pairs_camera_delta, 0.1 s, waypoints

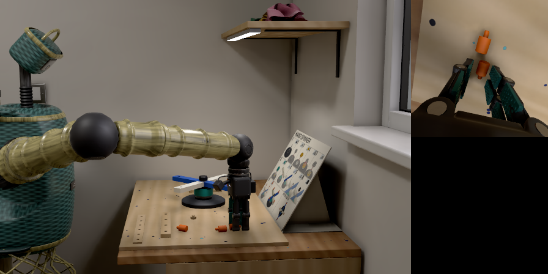R 102 262 1609, 1 99 13, -18 -13 97, 34. Camera 519, -1 -99 -14

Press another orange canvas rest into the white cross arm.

position x=-1 y=+1 z=+0 rotation rx=+0.0 ry=+0.1 rz=+0.1
